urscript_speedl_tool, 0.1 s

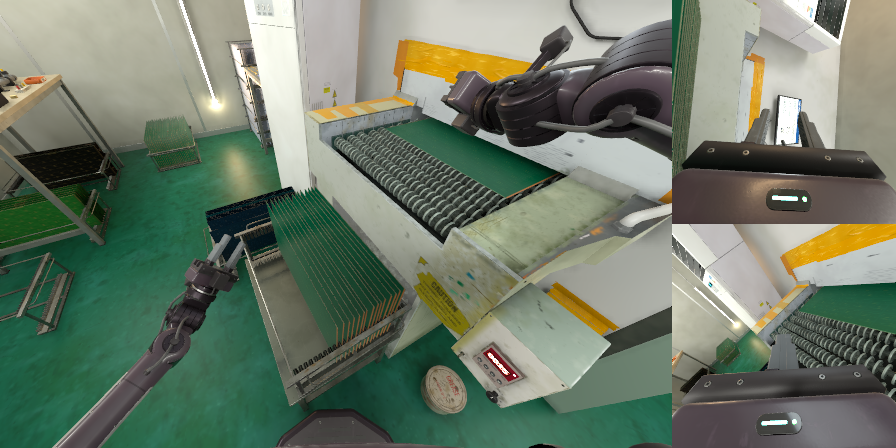R 234 140 494, -4 23 97, 89 45 -7, 0. L -275 462 399, 44 -44 78, -44 -86 -24, 40. Base. Head -2 44. Camera 1319, 0 70 72, 100 0 0

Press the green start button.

speedl(in_tool([0.270, 0.116, -0.070, -0.16, 0.40, 0.39]), a=5) # right
rq_move(255) # right
speedl(in_tool([-0.054, -0.089, 0.158, 0.28, 0.03, 0.11]), a=5) # left
rq_move(160) # left
set_base([0.000, 0.000, 0.00])
set_head([0.00, 0.00])
